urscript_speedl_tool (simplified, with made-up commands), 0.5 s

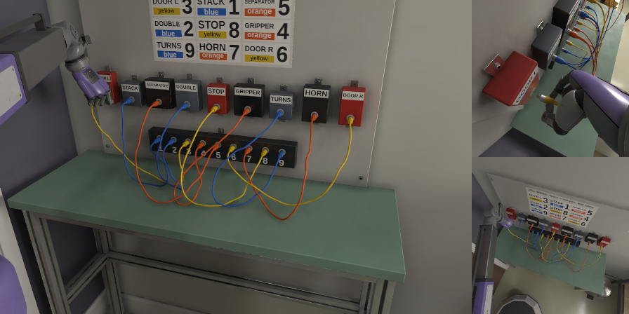R -441 353 1161, -34 83 44, 86 47 -23, 0, tips 17 36 104, 19 59 104, 7 33 70, -8 29 64, -17 31 56. Base. Camera 1367, 0 42 91, 100 1 0

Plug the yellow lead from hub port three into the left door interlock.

speedl(in_tool([0.022, 0.005, 0.011, -0.03, 0.05, 0.11]), a=5)
rq_move(255)
set_thumb([0.001, 0.006, -0.002])
set_index([0.002, -0.004, -0.004])
set_middle([0.000, 0.000, 0.000])
set_ring([0.000, 0.000, 0.000])
set_little([0.000, 0.000, 0.000])
set_base([0.000, 0.000, 0.000])
